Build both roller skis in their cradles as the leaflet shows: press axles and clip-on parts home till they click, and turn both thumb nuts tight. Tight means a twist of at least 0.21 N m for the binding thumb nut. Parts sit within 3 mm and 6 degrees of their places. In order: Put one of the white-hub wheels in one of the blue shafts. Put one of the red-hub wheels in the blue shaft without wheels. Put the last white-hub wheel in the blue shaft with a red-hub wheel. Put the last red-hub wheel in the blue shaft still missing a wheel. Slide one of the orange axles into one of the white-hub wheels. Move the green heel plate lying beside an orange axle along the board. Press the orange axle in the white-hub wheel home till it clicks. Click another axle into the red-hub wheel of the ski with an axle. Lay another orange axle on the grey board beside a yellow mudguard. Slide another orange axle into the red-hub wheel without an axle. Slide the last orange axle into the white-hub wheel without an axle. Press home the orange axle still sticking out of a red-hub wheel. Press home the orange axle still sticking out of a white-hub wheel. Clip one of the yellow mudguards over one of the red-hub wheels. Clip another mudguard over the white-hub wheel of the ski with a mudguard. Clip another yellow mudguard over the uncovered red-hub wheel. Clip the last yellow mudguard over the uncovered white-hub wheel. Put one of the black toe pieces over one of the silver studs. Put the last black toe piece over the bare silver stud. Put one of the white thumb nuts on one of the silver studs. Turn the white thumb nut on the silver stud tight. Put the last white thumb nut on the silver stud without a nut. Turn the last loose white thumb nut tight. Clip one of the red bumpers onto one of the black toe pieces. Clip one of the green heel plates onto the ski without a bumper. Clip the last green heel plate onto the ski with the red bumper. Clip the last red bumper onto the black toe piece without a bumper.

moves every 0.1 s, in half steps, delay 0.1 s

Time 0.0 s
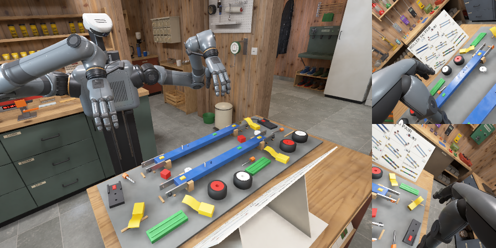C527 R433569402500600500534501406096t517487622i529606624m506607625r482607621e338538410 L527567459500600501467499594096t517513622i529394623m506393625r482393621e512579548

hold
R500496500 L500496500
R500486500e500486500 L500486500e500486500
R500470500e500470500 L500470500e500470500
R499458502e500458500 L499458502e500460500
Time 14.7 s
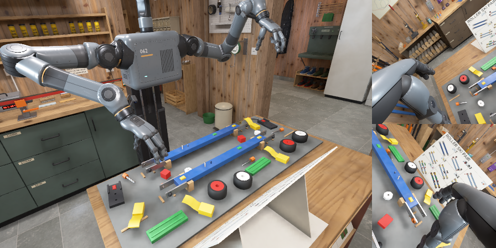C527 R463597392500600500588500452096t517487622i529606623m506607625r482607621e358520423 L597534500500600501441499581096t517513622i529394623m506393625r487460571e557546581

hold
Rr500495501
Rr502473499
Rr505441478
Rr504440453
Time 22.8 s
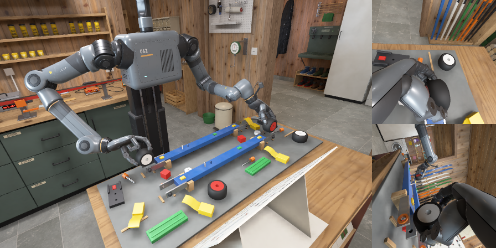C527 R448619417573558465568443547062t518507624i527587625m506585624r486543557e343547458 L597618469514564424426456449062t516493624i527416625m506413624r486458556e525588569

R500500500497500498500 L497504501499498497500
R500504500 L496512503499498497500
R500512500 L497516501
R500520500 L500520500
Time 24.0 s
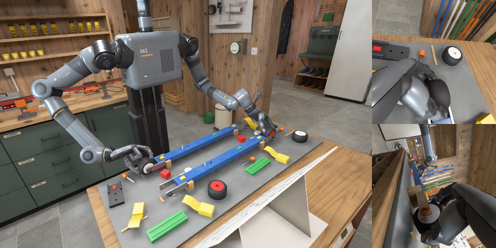C527 R448631417574557464567444548062t516507624i527586625m506585624r486543557e346556458 L597631469516563424426457449062t516493624i527416625m506413624r486457556e522589568

R500504500t503528496i499485499
hold
hold
hold
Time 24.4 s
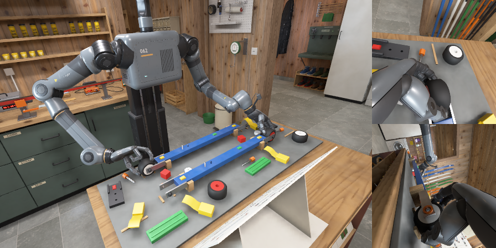C527 R448632417574557464567444548062t515507623i527586625m506585624r486543557e347557458 L597632469516563424426457449062t518493624i527416625m506413624r486457556e521590568

Rt502515500i499491500m500493500 Lt501485499i499508500m500508499
R498500499t500501500i500499500m500499500 L502498501t500499500i500501500m500501500
R498498499t500499500i500501500m500501500 L502496501t500501500i500499500m500499500
R497496496t500499500i500501500m500501500 L502494501t500501500i500498500m500498500
R494490494498500499500t500498500i500502500m500502500 L503488504t500501500i500497500m500498500
R488482493t500498500i500502500m500502500 L506482506t500502500i500497500m500497500
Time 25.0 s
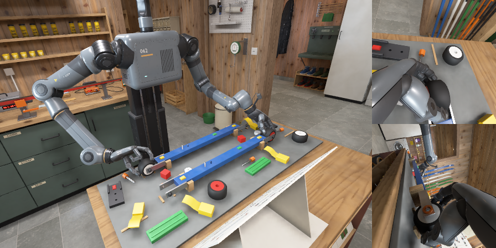C527 R448632417574557464567444548066t515505623i527589625m506587625r486543557e346556458 L597631469516563424426456449066t518495623i527414625m506412625r486457556e522590568

R479472488t501493500i501507500m500507500r500499503 L512472507t500507500i501492500m500493500r500501503
R469462481t501494500r500498506 L521464507501504498500t500511500i501487500m500488500r500501505e524488511
R452458471i500503500m500505500r500497507 L541464504506514490500t500515499i501487500m500484500r500501505e542478512
R429458463r500499506 L563468498512524482500t500511498i501491499r500501505e557472509
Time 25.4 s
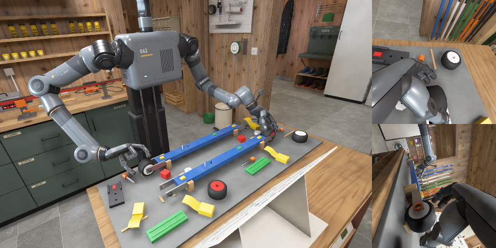C527 R443626414574557463567444548077t516500624i528595625m506592625r487542559e344551458 L600626470515563424425457449080t517502624i528406625m506405625r487458559e524588570

R405456452r500500504e484428487 L592474491515536472500i501493499r500501505e572460501
R391456444r500500503e490428485 L611480486518546464500r500501504e582452497
R385462439t501501500 L615488486515550460500r500501503
R385470439 L604498489511546463500i500499500
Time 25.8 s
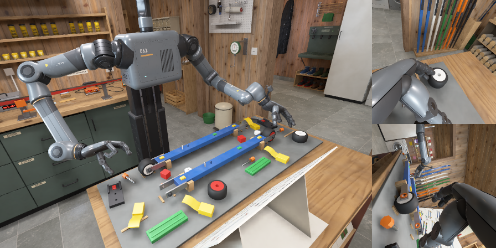C527 R424616405574557463567444548080t516498623i528595625m506594625r487540565e341536455 L618620469509569428408478467096t517512622i529395623m506393625r487459565e539580570

R386480442 L576504494507532472500
R393488445500502500500 L547510498502518483500
R419494457 L518516501500508491500
R447496473 L503516499
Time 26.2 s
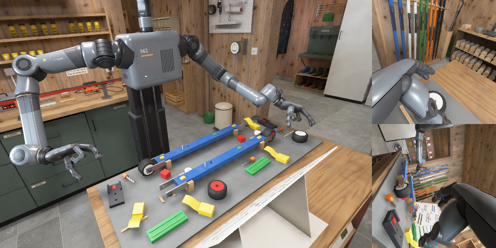C527 R401612393573557463567444548078t517499623i528595625m506594625r487540566e341531452 L635621467506571430400499491096t517512622i529393623m506393625r487460566e549574566

R475500488 L500512500
L502504501
R500500500
hold
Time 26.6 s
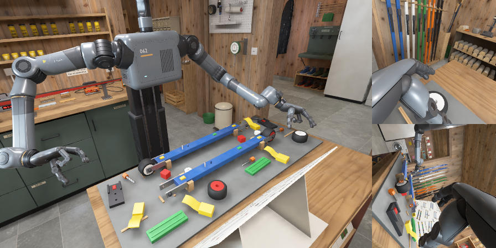C527 R394611389573557463567444548078t517499623i528595625m506594625r487540566e342533451 L635624467506571430400501492096t517513622i529394623m506393625r487460566e548575565

hold
hold
hold
hold
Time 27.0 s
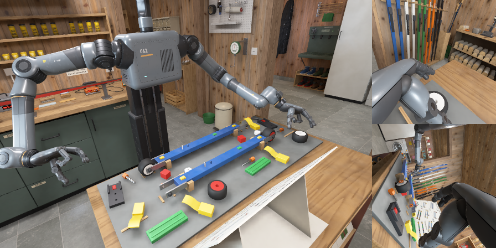C527 R393611389573557463568444548078t517499623i528595625m506594625r487540566e342533451 L635624467506571430400501492096t517513622i529394623m506393625r487460566e548576565

hold
hold
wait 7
L500522500t500488502i500505502m500505500
L500544500499502502500t500483502i499510501m500511500
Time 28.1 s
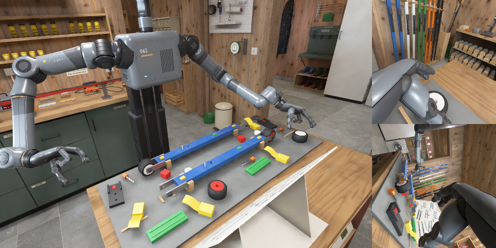C527 R393611389573557463568444548078t517499623i528595625m506594625r487540566e342533451 L635624467506571430400501492096t517512622i529394623m506393625r487460566e548576565

L500554500t499483501i499511501m500512500
L502550501500500500500t500487500i499511500m500512500
L499538502t500493500i499511500m500512500
L499522502t500495500i499512500m500512500
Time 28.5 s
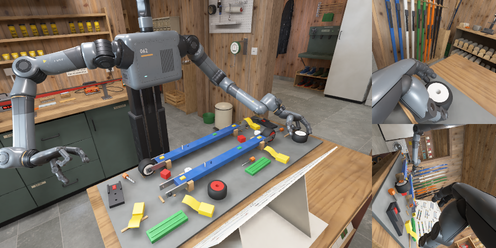C527 R394611389573557463568444548078t517499623i528595625m506594625r487540566e342533451 L635635467505571429400500493070t517494623i528407625m506407625r487460566e546580560

Lt500493500i500505500m500507500
L500504500t500483499i500502500m500501500r500500499
Lt501472497i500506500m500504499r500500497
L500500500t502465494i499511500m500509498
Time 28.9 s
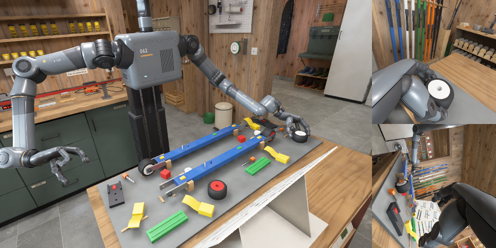C527 R393611389573557463568444548078t517499623i528595625m506594625r487540566e342533451 L635636467505571429400500493064t517492623i527411625m506412625r487460566e545581559

L502494501t502468495i499513501m500511499r500500497
L504482500t502471495i499515500m500513498r500500497
L503460499t503472495i499516500e517476523
L500438500m500514498r500500497e521466532
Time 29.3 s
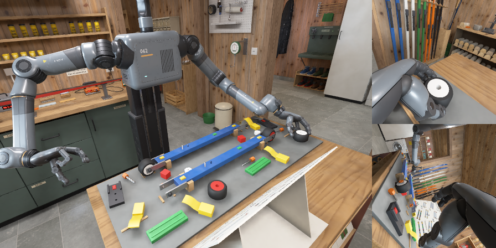C527 R394611389573557463568444548078t517499623i528595625m506594625r487540566e342533451 L635634467505571430400500493062t515488623i528409625m506410624r487460562e545580560

L497422501
L493414496502504501500t504472495r500500497
L478424486505514503500
L457438474510526506500
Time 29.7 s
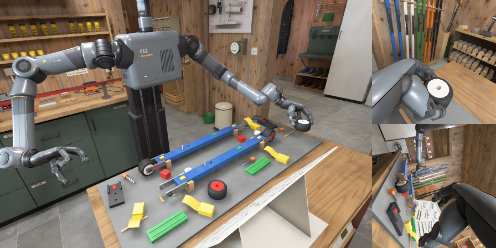C527 R393611389573557463568444548078t517499623i528595625m506594625r487540566e342533451 L634618466504572430400500494062t516489624i528409625m506410624r487460559e550572567

L428458456520540509500t504471495r500499499
L407470441527554508500
L393482436530562508500
L391488437532564504500t504471495r500499499
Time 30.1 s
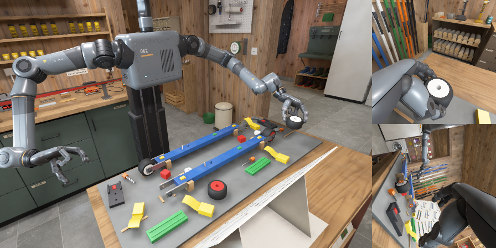C527 R394611389573557463568444548078t517499623i528595625m506594625r487540566e342533451 L617610457479581445404493526062t516489624i528409625m506410624r487459558e561554570

L390490435534564501500
L387488431534564496500
L384488429532564492500
L381490430531564490500
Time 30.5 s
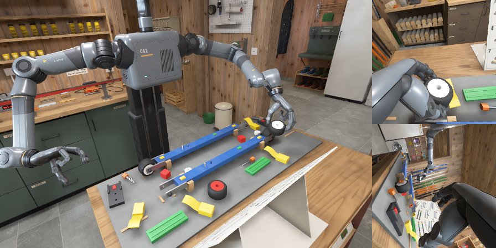C527 R394611389573557463568444548078t517499623i528595625m506594625r487540566e342533451 L592609445463591481425482563062t516489624i528409625m506411624r487458557e569544559

L381492430530564487500
L380494431528564483500
L380496431525564480500e504512390
L378496432522564478500e496508383
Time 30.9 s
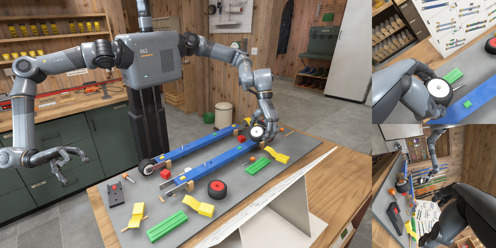C527 R394611389573557463568444548078t517499623i528595625m506594625r487540566e342532451 L567608432473595517459473587062t517489624i528409625m506411624r487458557e572548540

L377496434516562475500e485506382
L376498436514562471500
L376500438512562470500
L375502440509562471500
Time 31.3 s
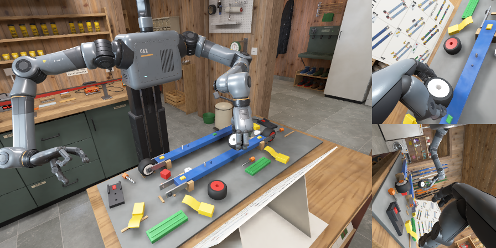C527 R394611389573557463568444548078t517499623i528595625m506594625r487540566e342532451 L542607419505594535495465594062t517489624i528409625m506411624r487458557e569550515

L377504441504562468500
L377504441500562468500
L375506445497562469500e434486409
L377506446493562471500
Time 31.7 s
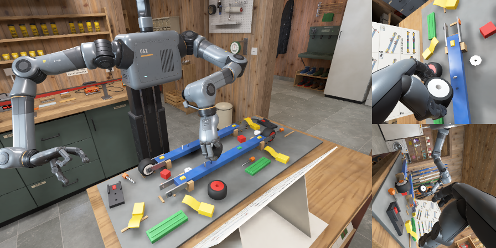C527 R394611389573557463568444548078t517499623i528595625m506594625r487540566e342532451 L517608406542587527529459587062t517489624i528409625m506411624r487458557e557549491

L379508447489564471500
L380508448486564472500
L381508450482562474500
L386510450479560477500e429492459
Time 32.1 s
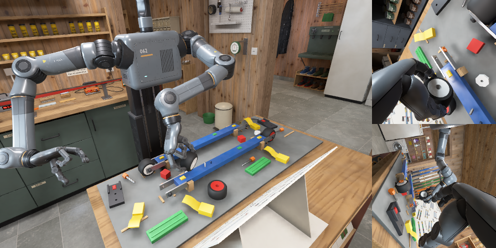C527 R393611389573557463568444548078t517499623i528595625m506594625r487540566e342532451 L491610394566575494557455569062t517489624i528409625m506411624r487458557e540547475

L404512458480552482500e443494471
L428516469483542489500e459502484
L460526482490526494500
L484532491
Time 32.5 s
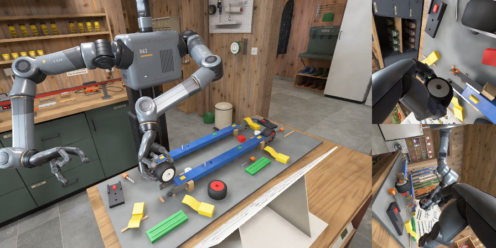C527 R393611389573557463568444548078t517499623i528595625m506594625r487540566e342532451 L472612385567563461572454552062t517489624i528409625m506411624r487458557e527546468

L498530499498502503500
L502522501
L502512501
hold
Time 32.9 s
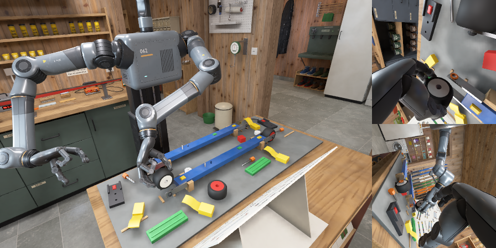C527 R393611389573557463568444548078t517499623i528595625m506594625r487540566e342533451 L471618384566563459574456551062t517489624i528409625m506411624r487458557e524549468

hold
hold
L504500500
L508504502499500497500
L506510501
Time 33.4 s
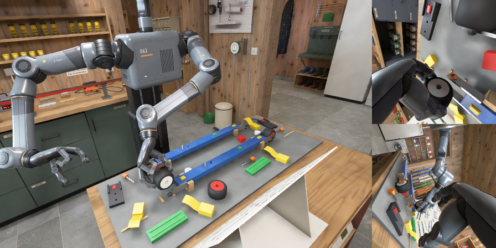C527 R393611389573557463568444548078t517499623i528595625m506594625r487540566e342533451 L472618384566563459574456551062t517489624i528409625m506411624r487458557e524549469

L502516501
L500524500
L499528502
L502530501
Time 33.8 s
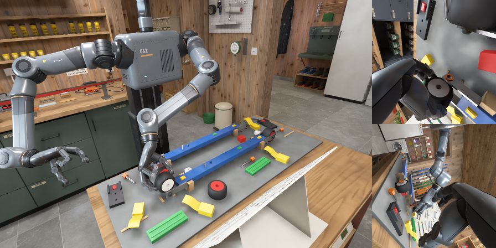C527 R393611389573557463568444548078t517499623i528595625m506594625r487540566e342533451 L472623384567562459573455551062t517489624i528409625m506411624r487458557e523551469

L499530502
L499528502
L500524500
L502518501
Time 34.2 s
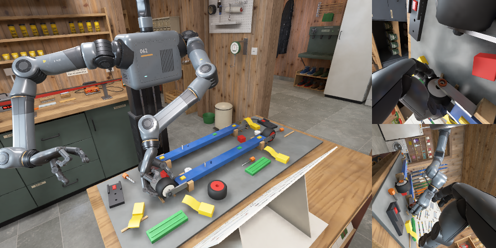C527 R393611389573557463568444548078t517499623i528595625m506594625r487540566e342533451 L472629384567562459573455551062t517489624i528409625m506411624r487458557e521555470

L499512502
L499506502
hold
hold
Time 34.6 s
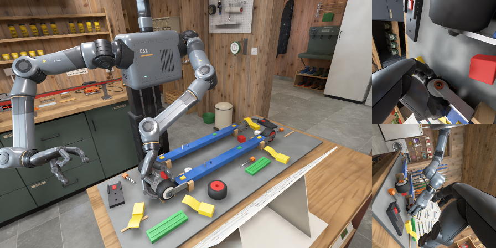C527 R393611389573557463568444548078t517499623i528595625m506594625r487540566e342532451 L472631384567562458573455551062t517489624i528409625m506411624r487458557e520556470

Lt503478497i499512501m500510500r500499500
L500500500t501493500i500504501m500503500r500499500
L500498500t500501500i500499500m500499500r500501500
L498496499t500501500i500499500m500499500r500501500
L496490495t500501500i500498500m500498500
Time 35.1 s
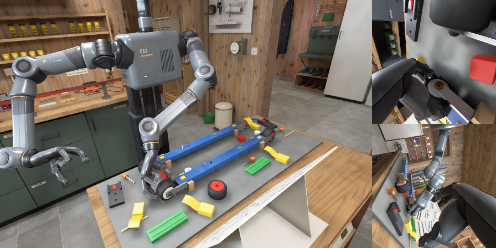C527 R393611389573557463568444548078t517499623i528595625m506594625r487540566e342533451 L472631384567562459574455551065t517491624i528408625m506409625r487458557e520556470

L492478493t500502500i500498500m500498500
L485462490t500507500i500495500m500495500r500500502e495478488
L480448487500498500500t500514500i501493500m500490500r500501505e493470484
L484442484503494504500t500517499i501491499m500486500r500501505e489470483
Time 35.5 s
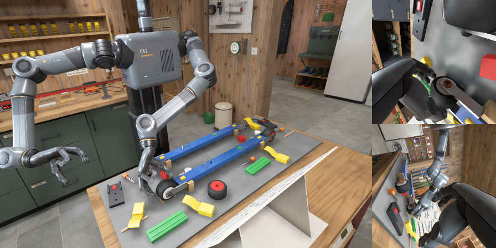C527 R393611389573557463568444548078t517499623i528595625m506594625r487540566e342533451 L470625382567562459573455551073t516495624i528404625m506406625r487458558e519554469

L493446484510488508500t501516498i501493499r500501506e489462483
L516458488520472518500i501495499r500501505e495448481
L541470493528456527500r500500504e501446482
L560478494533446536500e514454492
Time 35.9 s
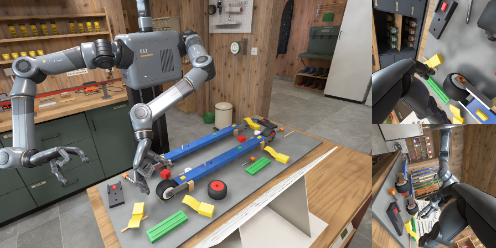C527 R393611389573557463568444548078t517499623i528595625m506594625r487540566e342533451 L471616380566571476569456557096t517512622i529394624m506393625r487460565e517545465

L569482495530440544500r500500501e524486502
L575486496526438549500r500500501
L578492500522440551500
L580494501517440553500
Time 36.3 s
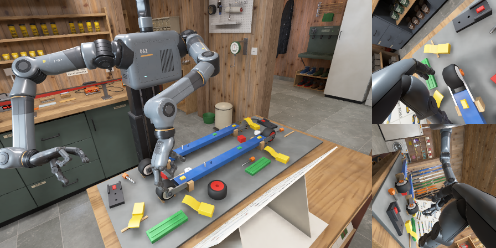C527 R393611389573557463568444548078t517499623i528595625m506594625r487540566e342533451 L484613380540590517553462576096t517513622i529394624m506393625r487460566e522541465

L578498504509438553500
L578500507503438557500
L580502508497438555500e583538564
L579506510491440554500e579544576
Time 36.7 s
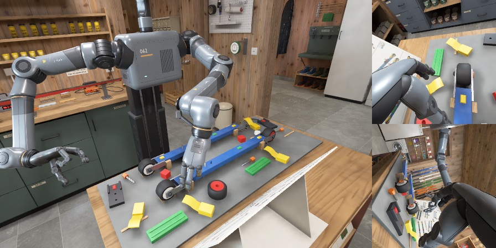C527 R393611389573557463568444548078t517499623i528595625m506594625r487540566e342533451 L499613381489595530528474592096t517513622i529394624m506393625r487460567e537547473

L577508513484440553500e573552591
L575512514478438552500
L569514515474442547500
L558516514474450538500
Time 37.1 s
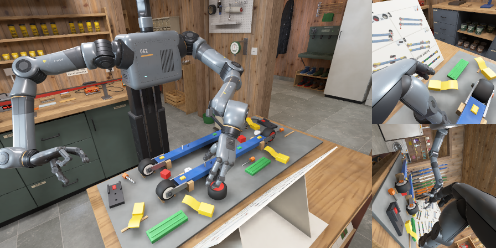C527 R394611389573557463568444548078t517499623i528595625m506594625r487540566e342533451 L514614383446584503491490599096t517513622i529394624m506393625r487460567e552557491

L543520513476460528500
L522530505484476516500
L506538501
L498534499497498501500
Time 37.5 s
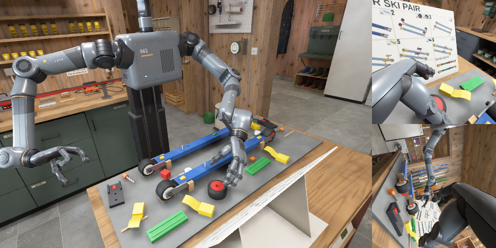C527 R394611389573557463568444548078t517499623i528595625m506594625r487540566e342533451 L521619384434571478468499595096t517513622i529394624m506393625r487460567e554569506

L498526499
L500514500
hold
hold
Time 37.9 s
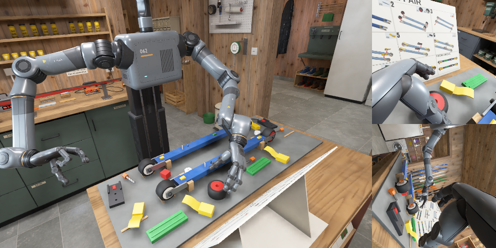C527 R393611389573557463568444548078t517499623i528595625m506594625r487540566e342532451 L521624383434571477467500594096t517513622i529394624m506393625r487460567e553571506

hold
L497522501t500497501i500502501m500503500
L497544501t499492502i499508501m500508500
L500554500t499488502i499511501m500512500
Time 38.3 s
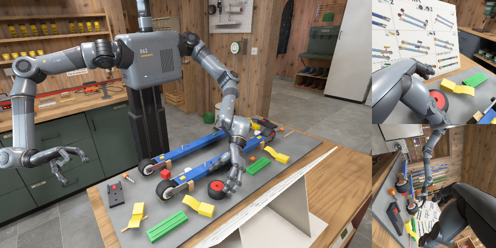C527 R393611389573557463568444548078t517499623i528595625m506594625r487540566e342532451 L521627384434571477467500595096t517512622i529395624m506395625r487460567e552571506

L502548501i499512500m500512500
L500536500t500489500i499511500m500512500
L500522500500500500500t500490500i499512500m500512500
Lt500490500i499511500m500512500
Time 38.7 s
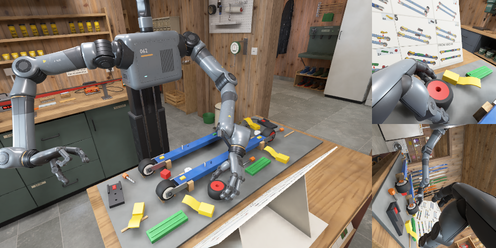C527 R393611389573557463568444548078t517499623i528595625m506594625r487540566e342532451 L521636384434571477468500595072t517498624i527410625m506409625r487460567e549573503

L502502501t500490500i500499500m500505500
Lt500495500i500501500m500501500
Lt501485500i500506500m500505499r500500497
L502492501t501475498i499513500m500511498
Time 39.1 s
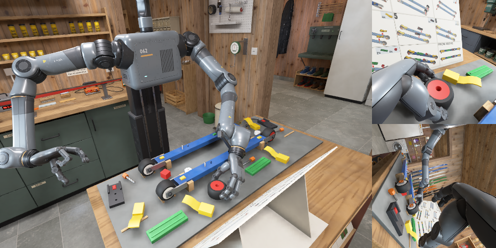C527 R393611389573557463568444548078t517499623i528595625m506594625r487540566e342532451 L521636384433571477468500595065t517495624i527412625m506413625r487460567e548573503

L501480498t501474498i499514500m500513498r500500497
L501462498t502473497i499515499m500514498r500500497e517488507
L501448503r500500497
L505444516498504495500
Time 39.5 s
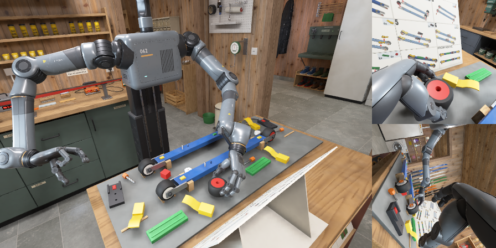C527 R394611389573557463568444548078t517499623i528595625m506594625r487540566e342533451 L521631383434571477467500595063t515494624i527414625m506414625r487460563e550572504

L510450535497506489500t504473497r500500497
L524462564494512478500
L534472592491518467500
L542476610490522460500r500499498
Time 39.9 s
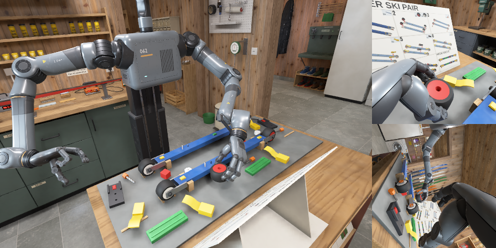C527 R393611389573557463568444548078t517499623i528595625m506594625r487540566e342533451 L525622393442578478474507596063t516494624i527414625m506415625r487460559e557570513

L543476617488522459500
L542478619486524460500
L541482621484524459500r500499499
L542484622482524458500
